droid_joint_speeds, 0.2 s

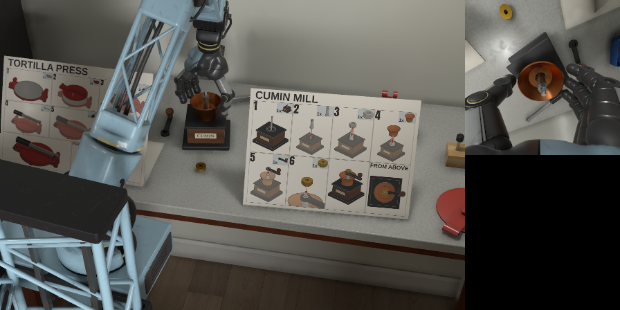R joints 26 32 31 107 -15 44 -61, 699 1 129, 3 10 -99, 31 95 10, 95, tips 0 -64 176, 30 53 178, 0 54 178, -30 53 178. Torso joints 527. Camera -782 -582 1237, 73 25 -63, 32 -95 0

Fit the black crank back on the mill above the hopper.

[0.01, -0.11, 0.02, -0.05, 0.03, 0.15, -0.01, 0.28, 0.000, -0.019, 0.001, 0.000, 0.023, 0.001, 0.000, 0.021, 0.001, 0.000, 0.024, 0.002, 0.000]
